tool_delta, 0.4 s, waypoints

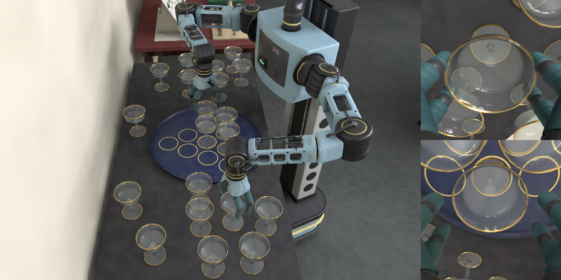R -31 944 1221, 0 100 0, -83 0 -55, 91, tips 18 -54 131, 19 53 131, -19 53 132, -19 -53 132. L 63 953 723, 0 100 0, 55 0 -84, 70, tips 19 43 131, 19 -43 131, -19 -43 131, -19 43 131. Base. Camera 1080, -1 69 73, 100 1 0

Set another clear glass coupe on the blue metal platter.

R332508467500499476499t500500500i500499500r500499500 L574377463500500475485t500490499i500515499m500515499r500486499 B500500500
